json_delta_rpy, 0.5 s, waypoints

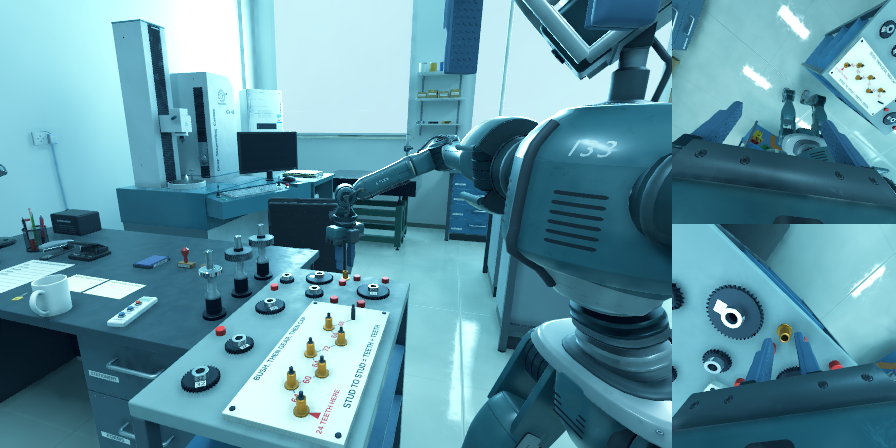R 287 -581 49, 0 1 -100, -87 -50 -1, 30. L 341 239 492, 0 0 -100, 0 -100 0, 110. Base. Camera 462 427 445, -14 -96 -26, -99 14 0

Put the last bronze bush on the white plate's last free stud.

{"right": {"position": {"x": -1.5, "y": 0.5, "z": -23.7}, "rotation": {"roll": -0.2, "pitch": 0.0, "yaw": 0.1}}, "left": {"position": {"x": -0.1, "y": 0.4, "z": -0.1}}, "base": {"forward": -0.1, "left": -0.1, "turn_left": 0.0}}
